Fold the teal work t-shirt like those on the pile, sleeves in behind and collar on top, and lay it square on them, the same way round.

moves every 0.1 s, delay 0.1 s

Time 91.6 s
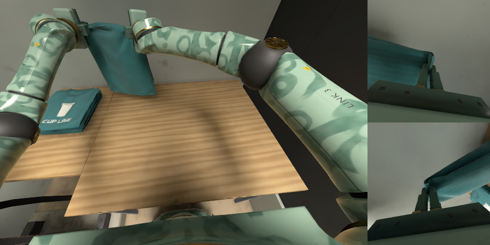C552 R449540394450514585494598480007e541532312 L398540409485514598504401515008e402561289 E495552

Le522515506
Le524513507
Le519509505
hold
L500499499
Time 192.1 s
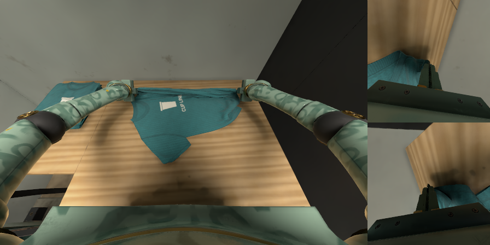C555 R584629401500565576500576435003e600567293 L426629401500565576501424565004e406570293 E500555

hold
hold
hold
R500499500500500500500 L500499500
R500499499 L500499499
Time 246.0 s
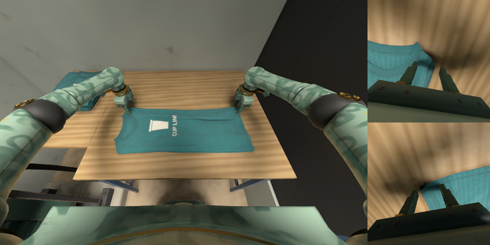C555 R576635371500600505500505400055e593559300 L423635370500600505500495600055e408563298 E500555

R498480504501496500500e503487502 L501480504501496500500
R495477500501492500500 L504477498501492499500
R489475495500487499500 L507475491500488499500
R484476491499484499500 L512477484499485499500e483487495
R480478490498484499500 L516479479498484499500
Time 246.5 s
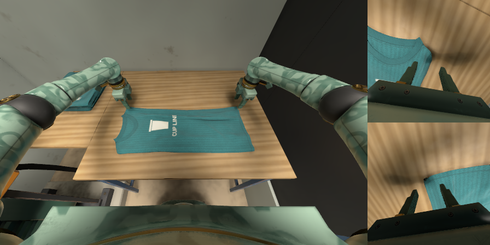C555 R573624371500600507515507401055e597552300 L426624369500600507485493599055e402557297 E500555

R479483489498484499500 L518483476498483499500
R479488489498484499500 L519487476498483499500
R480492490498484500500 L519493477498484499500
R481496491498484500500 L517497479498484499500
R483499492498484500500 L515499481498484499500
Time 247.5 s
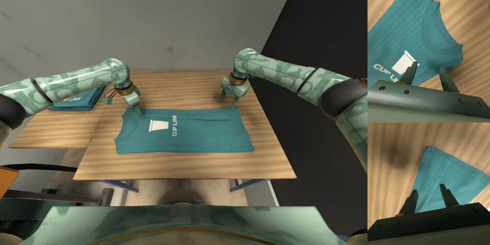C555 R554617362499600499568500427055e594551302 L443617348499600503432497574055e395552293 E500555

R485500493498484501500 L515500482499484500500
R485500494498484500500 L516500483499484500500
R484499494499484500500 L516499483499484499500
R483499494499485501500 L517500483499484499500
R482499494498485501500 L518499484500484500500
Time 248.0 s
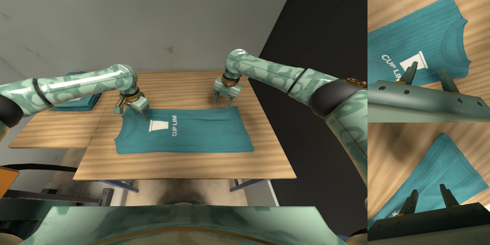C555 R545617358499600495589499453055e589552304 L452617338499600501411499546055e395551294 E500555

R481500494498484500500e486499506 L520499485500484500500
R479500495498484500500 L522500485499485499500
R477500495498486501500 L524500485499486499500
R473501494498488501500 L528501485500488500500
R467503494498490501500 L533503484500490500500
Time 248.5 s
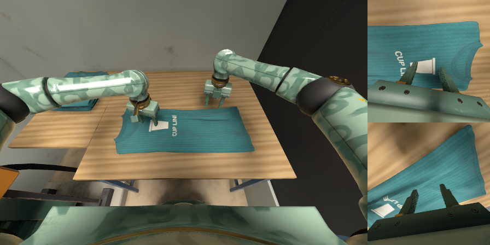C555 R533617355500600491598499480055e580553307 L464617330500600500402500519055e402549298 E500555

R462505495498491501500 L537506485500491500500
R460508495498491501500 L540508486500491500500
R460510496498492501500 L540509489500492499500
R462512497499493501500 L539511494500493499500
R465514499 L534514497500496500500
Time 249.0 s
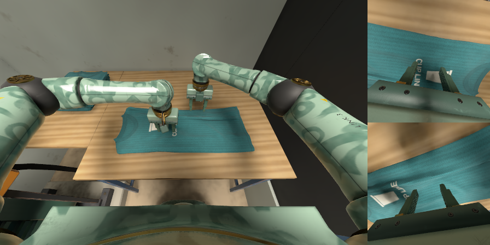C555 R512621353500599486600500497055e560557308 L485621323500600500400500502055e419552305 E500555

R470516500500499500500 L529516498
R477515500 L523515499
R484512500 L516511500501500499500
R491507500 L510507500
R496502500 L504503500
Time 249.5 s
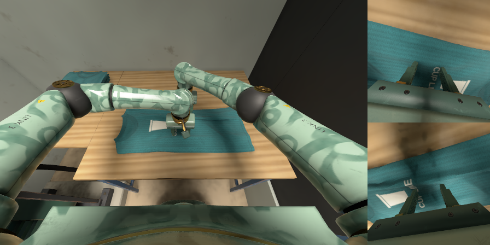C555 R500629352500599485600500500055e545559306 L498628322499600500400499500055e429556306 E500555

R499500500
hold
hold
R500503502502500500500 L500503500
R500508504504499500500 L500508500
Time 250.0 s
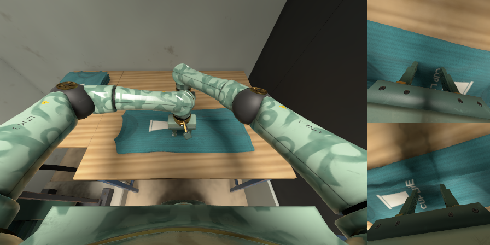C555 R499629353500599486600500500055e544560305 L499629322500600500400500500055e430558306 E500555

R500514504505499500500 L500514500
R500517505507500500500 L500518501
R500519504507500500500 L500519500
R501518503506500500500 L500517500
R501515501504500500500 L499513500
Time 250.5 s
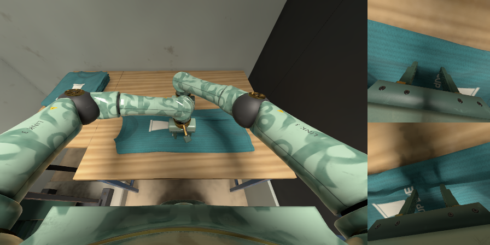C555 R499638355500600497600500501055e545564304 L499638323500600500400500500055e432563305 E500555

R500510500 L500509499
R500505500501501500500 L500504499
R500503500
hold
hold
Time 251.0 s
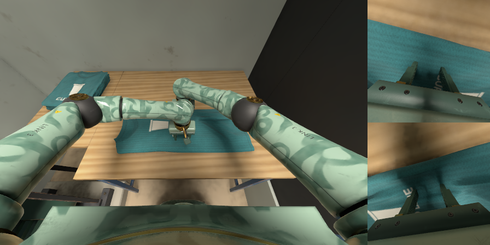C555 R499641356500600500600500500055e544566304 L499641323500600501400500500055e432565305 E500555

hold
R500503499500500501490 L500503499499500500490
R500503499500500501490 L500503499499500500490
R500503500500500500490 L500503499500500500490
R500503500500500500490 L499503499500500500490
R500503499499500500490 L499503500500500500490
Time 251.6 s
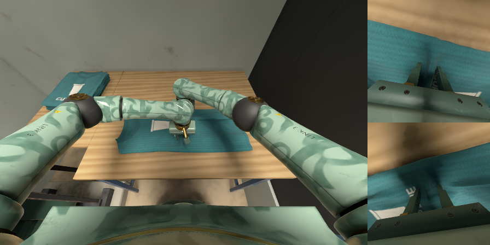C555 R499641356500600500600500500041e545566304 L499641323500600500400500500036e432565305 E500555

R501503499499500500490 L500503500500500500490
R501503499500500500490 L500503499499500500490
R501503499500500500490 L500503499499500500490
R500503499499500500490 L500503500500500500491
R500503499499500500491e498498500 L499503499500500500491
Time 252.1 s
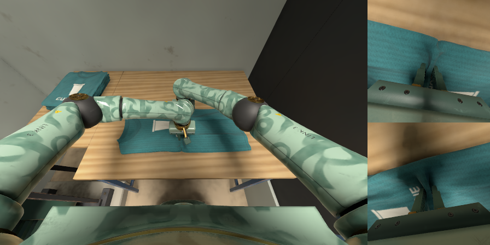C555 R499641356500600500600500500013e545566304 L499641323500600500400500500010e432565305 E500555

R500503499500500500493 L499504499500500500495
R501503500500500500495 L499504500500500501495
hold
hold
hold
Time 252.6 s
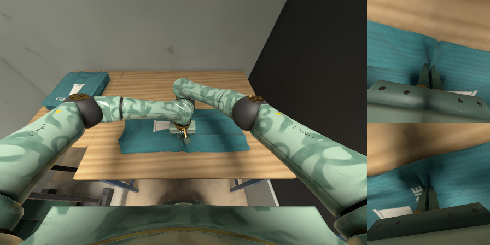C555 R499641356500600500600500501004e545565304 L499640323500600500400500500006e432564305 E500555

R501503500500500500490
hold
hold
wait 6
R501501500499501500540 L499502500500500500540
R501500500499501500540 L499500500500500500540
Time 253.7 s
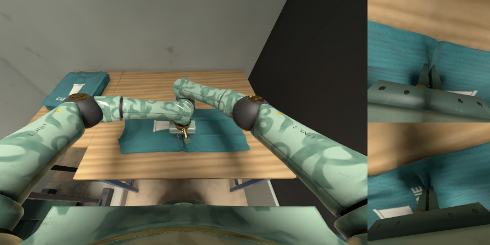C555 R499641356500600501600500501003e545565304 L499640323500600500400500500006e432564305 E500555

R500501500500500500540 L500500500500500500529
R500501499500500500513 L500500499
hold
R501500500
R502495499 L500495500
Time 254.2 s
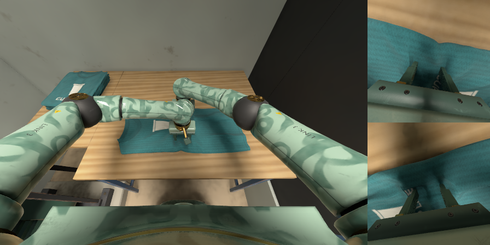C555 R498641355500600500600500500054e545565304 L499640323500600500400500500055e432564305 E500555

R503487499 L499489500
R504477500 L497479500
R506470499 L493471499
R510469499500501500500 L489470500499501500500
R516473499500502500500 L484474500499503500500
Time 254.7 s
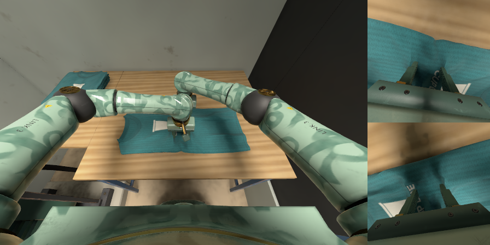C555 R500632355500600500600500500054e552561306 L497632323500600501400500500055e429559306 E500555

R525477499499504500500e530485505 L476478502500505500500
R533481499499506500500 L467482505500506500500
R541484499499507500500 L459484508499507500500
R546486500499508500500 L455487509499507501500
R546489500499508500500 L455489510500507501500
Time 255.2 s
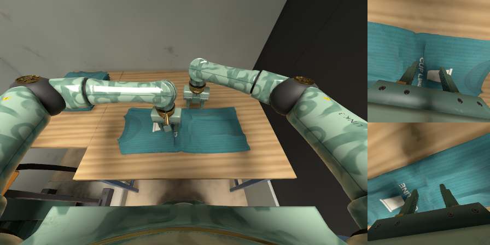C555 R518620355500600500599501490054e575553308 L479619326500600500401500511055e410550302 E500555

R543492499500508500500 L457492511500508500500
R536496499500509500500 L464496511499509500500
R530498500499511500500 L471499511499511501500
R525500502499514500500 L475500512500514501500
R522500502499516500500 L477500512500516500500
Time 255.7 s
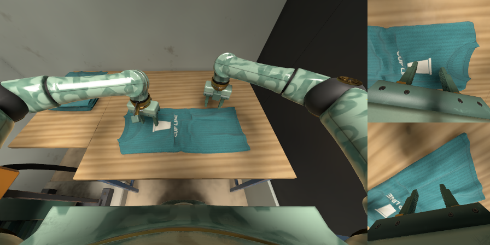C555 R538617356499600500596501472054e590551304 L459617332500600500404500529055e397549295 E500555

R520500502500517500500 L479500513500516500500
R519500503500517499500e508494497 L481500513500516500500
R518501504500516499500 L482501514500517501500
R517500506500516500500 L482501515501517501500
R516501506500516500500 L484501515501516500500
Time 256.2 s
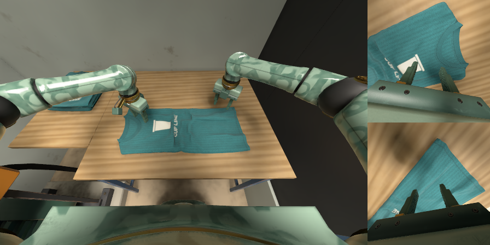C555 R549618358500600500582500443054e594550302 L448617340500600500418500558055e394551293 E500555

R515501506500517500500 L485501516500516500500
R515501506500517500500 L485501516500516500500
R515501507500516500500 L486501516500516500500
R515501507500516500500 L485501517501517500500
R515502507500517500500 L485502517501517500500
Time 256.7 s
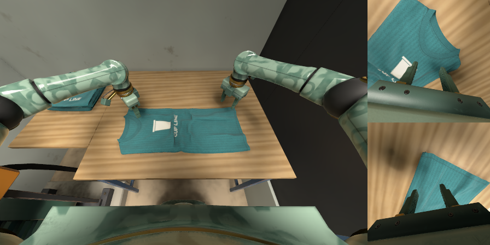C555 R556618361500600500562500422054e596549301 L441618348500600499437501578055e394552293 E500555

R515502507500517500500 L485502517500516501500
R515502506500516500500 L486502517500516501500
R517504507500516500500 L487503518501517500500
R518507507500516500500 L486506518501517500500
R517511508500516500500 L486512519500516500500
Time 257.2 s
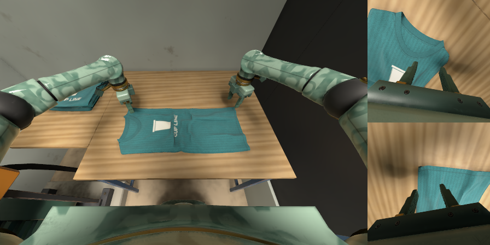C555 R565620366500600500535500406054e596550301 L433620358500600500465500594055e398555295 E500555

R517516509500516500500 L486516520500516500500
R516518508500515500500 L488517519501515500500
R514517507501513500500 L490517516501513500500
R511513505501509499500 L492514512501510501500
R507508504501506500500 L495509508501506501500
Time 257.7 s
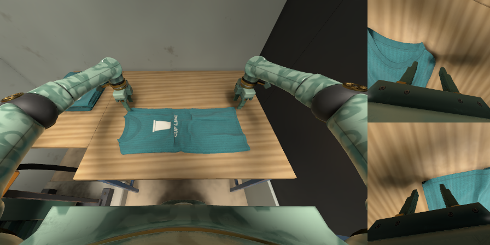C555 R575629370500600500504500400054e591555302 L425629368501600499496501600055e410560300 E500555

R504504501500503500500 L498504504501503501500
L500501501501501500500
hold
hold
L500499500
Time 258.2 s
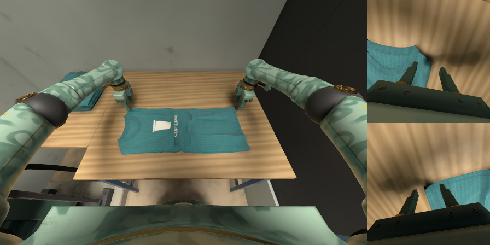C555 R576631371500600500501500400054e590556303 L424631370500600500500500600055e411560300 E500555

hold
R498500500501501500492 L501500499500500500491
R496502501 L502503499501500500500
R493506501 L504506499
R490509501501499500500 L506509499501500500500
R491511501502499500500 L506511499502500500500
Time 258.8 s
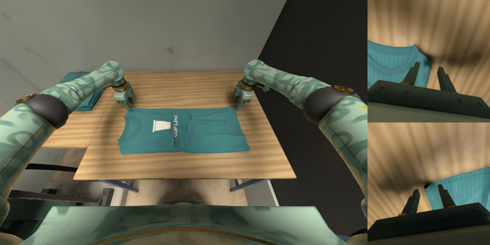C555 R573633372500600501500501400046e588557303 L426633370500600501500499600046e412562300 E500555

R493513501502500500500 L505513499502500500500
R495515500502500500500 L503514500502500500500
R498514500 L502513500
R500512500 L501510500
R500509499 L500507499
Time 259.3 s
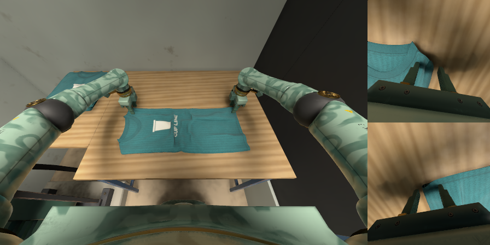C555 R571640372500600503501503400046e584562303 L428640370500600504500496600046e414565300 E500555

R500505499 L499504499
hold
hold
R500504500500501500460 L500503499500500501460
R500504500500500500460 L500503499500500501460
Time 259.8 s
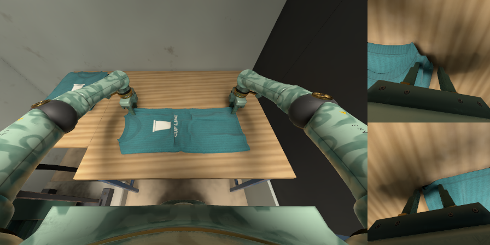C555 R571642372500600503500503400046e583562303 L428641370500600504500496600046e415566300 E500555

R500503499500500500460 L500502500500500500460
R500503501501500500493
hold
hold
hold
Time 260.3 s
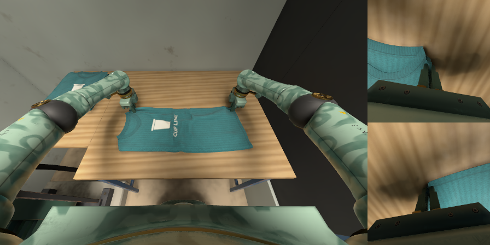C555 R571642373499600504501504400006e583562303 L428641370500600504500496600005e415566300 E500555

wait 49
R502498499e506495500 L498498499
R504493497e513491499 L497493498
R506485495e519489497 L495485496
R507477493e523486495 L494478493
R508471491500500499500 L493473491
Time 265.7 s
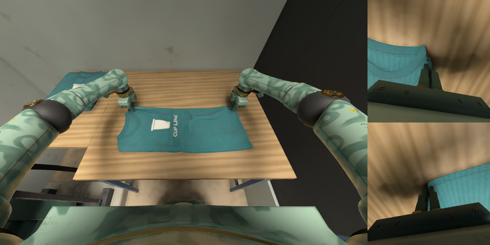C555 R572637371500600504500504400006e591557302 L426636369500600504500496600005e408563298 E500555

R508469489 L492470491500500501500
R507468487499500499500 L494469490
R506468485499500499500 L496469488499500501500
R503469484500500498500 L497469486499500502500
R501470482500500498500 L498470484
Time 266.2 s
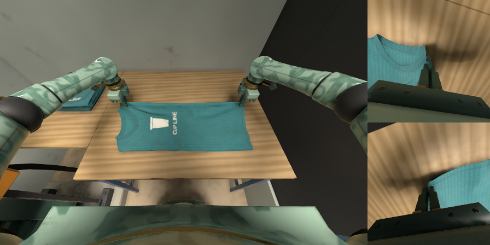C555 R576621364502600504501504400006e604547297 L423620363498600504500496600005e396556293 E500555

R501470480499500498500 L499470482500500502500e482482492
R501471479499500498500 L500470481500500503500
R501472478499500498500 L499472479499500503500
R500473477499500497500 L499474477498500502500
R500474475498501496500 L499475476498500503500
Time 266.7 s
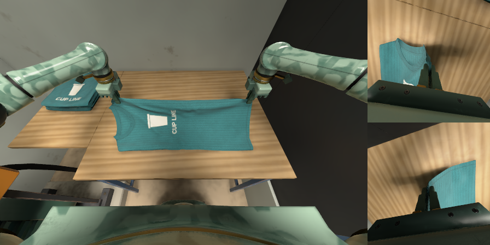C555 R576605353506600504501504400006e614538290 L423605353493600504500496600005e387547288 E500555

R500475474498501496500 L500475475498500504500
R500477472498500496500e509481490 L500476473498500504500
R500478471498500496500 L500477471498499504500
R500480470498500496500 L500480470498499504500
R500483469497500495500 L500483469498500505500
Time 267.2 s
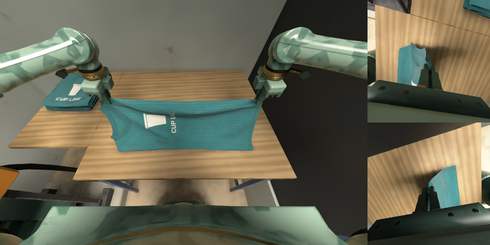C555 R576592339513599502500502400006e619529284 L423592338486599502500498600005e381539283 E500555

R500486468497500495500 L500486468497500505500
R500488468498501496500 L499489468497499504500
R500491467498501496500 L499491467498499504500
R500492466497500496500 L500492466498500504500
R500494468497500496500 L500493469498500504500
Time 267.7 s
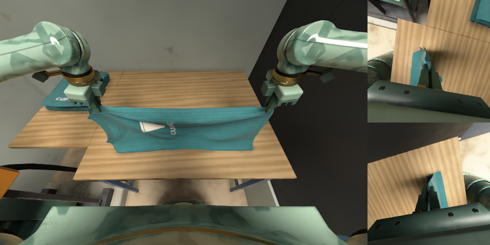C555 R577586321521598499500499400006e624524278 L423586321479598500499500600005e376533276 E500555

R500496472498501497500 L500495473498499503500
R500498478498501497500 L500498479498499502500
R500498485 L500499485498500502500
R500499492 L499499492
hold
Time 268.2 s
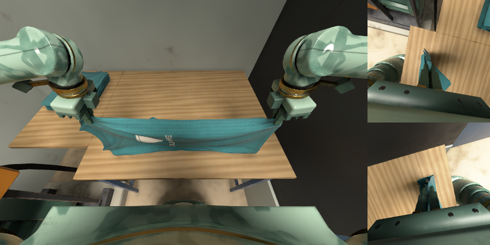C555 R577584310525597497499497400006e625522275 L423584309474597497499503600005e375530274 E500555

hold
L500500500
hold
hold
hold
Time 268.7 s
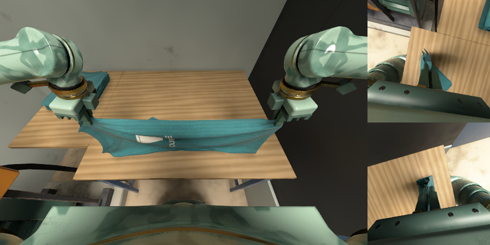C555 R577584309525597497499497400006e625522275 L423584309474597497499503600005e375530274 E500555

hold
hold
hold
hold
hold
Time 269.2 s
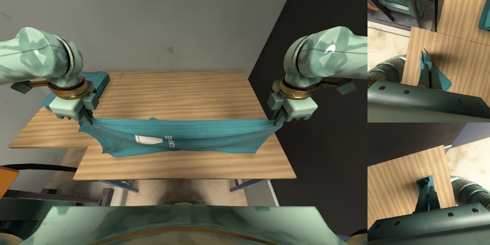C555 R577584309525597496499497400006e625522275 L423584309474597497499503600005e375530274 E500555

hold
hold
hold
hold
hold
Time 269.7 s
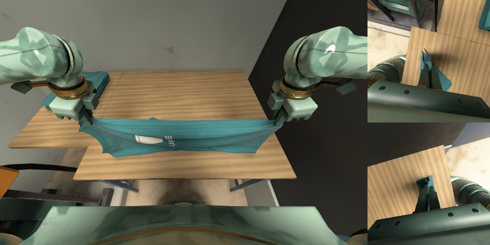C555 R577584309525597496499497400006e625522275 L423584309474597497499503600005e375530274 E500555

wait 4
R500500492499500499500 L500500492499500501500
R500501484498500498500 L500500484498499502500
R500502479497501496500 L500501479497499504500
R500504478496501496500 L500504478496499504500
R500507488495501497500 L500508487495498502500
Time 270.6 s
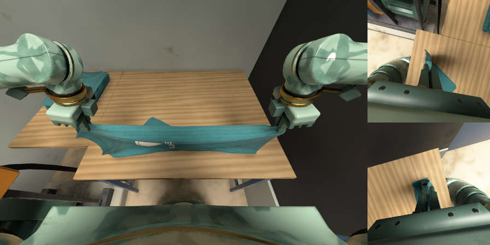C555 R577586301530595493498493400006e625521275 L423585301470595493498507600005e374529273 E500555

R500511500495502500500 L500511499495498500500
R500515514496502502500 L500515513495499498500
R500518523496501504500 L500519522496499496500
R501520527497501505500 L499521526497499496500
R501520528497501504500 L499520526498499496500
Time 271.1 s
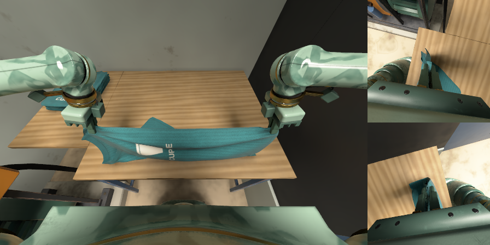C555 R577594309525595484496484401006e623527279 L423594308474595483495516599005e377535277 E500555

R501520527497500504500 L500519524498500496500
R500519525498500504500 L500519523498500496500
R501518524498500504500 L500519522497499496500
R501518523497500504500 L499518522497499496500
R500519523498501504500 L499519523498500496500
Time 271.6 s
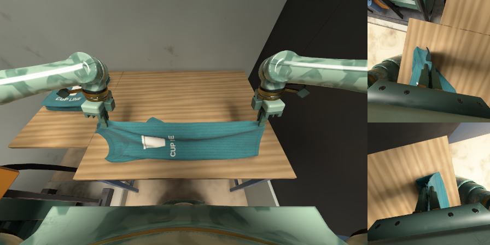C555 R577605323518595477496477403006e617534287 L423605321482596477495523597005e382542283 E500555

R500519523498501504500 L500519522498500496500
R501518524498500504500 L500518522497499496500
R501518524498500505500 L500518522497500496500
R500519524499500504500 L500519523499500496500
R500519525501500504500 L500519523501500496500
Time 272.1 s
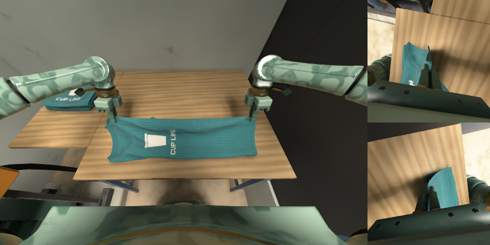C555 R576616336510595471497472404006e610542293 L423616333489595471497529596005e389550289 E500555

R501518525503500504500 L499518523503500496500
R501518525504500504500 L500518523505500496500
R501518526505500504500 L500518524505500496500
R501518526506500503500 L500518525505501496500
R501519526507499503500 L500519525507501497500
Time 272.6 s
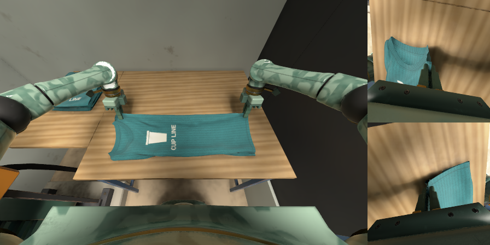C555 R577625348503597476499476403006e603549297 L423625345496597476498524597005e395556293 E500555

R501519526508499502500 L500519524508500498500
R500516524508500501500 L499516522508500498500
R500514521508500501500 L499514520508500499500
R501511516507500501500 L500510516507500500500
R501507511505500500500 L500507510505501500500
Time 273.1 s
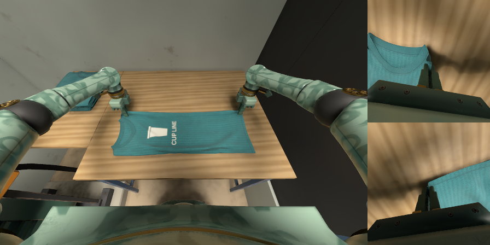C555 R576635360500599488500488401006e595556300 L423635357500599488499512599005e403562295 E500555

R500503506 L500503505
hold
hold
R501499500501500500500
hold
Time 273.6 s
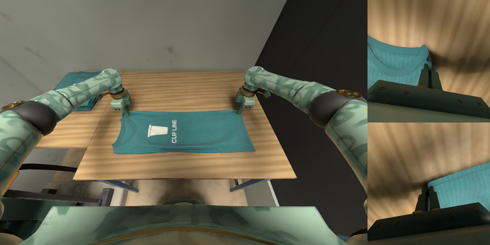C555 R576636363500600491500491400006e593558301 L423636359500600491500509600005e404563296 E500555

hold
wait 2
R500499499500500500540 L499500500500500500540
R500499499500500500540 L499500500500500500540
R500500500500500500534 L500499500500500500533
R500500500 L501499499
